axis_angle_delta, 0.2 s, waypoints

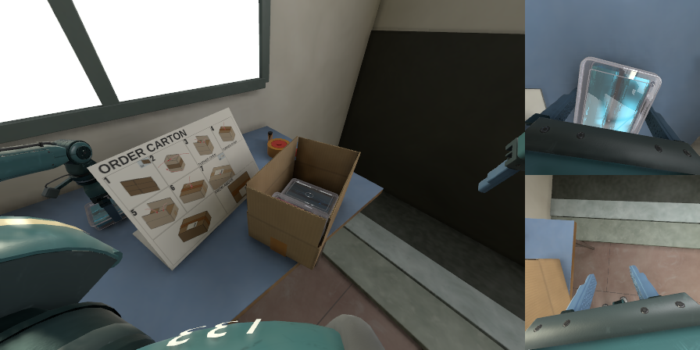R 501 -282 258, 33 -7 -94, -21 -98 0, 60. L 298 642 26, -1 0 -100, 39 92 0, 106. Base. Head 23 39. Camera 108 33 491, 72 30 -63, 39 -92 0

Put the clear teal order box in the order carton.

right position: 0.0 0.0 0.1
left position: 0.0 0.0 2.7; rotation: -0.64 -0.77 0.02 0.2; gripper: 10.1
base: 0.0 0.0 0.0
head: -0.2 0.0
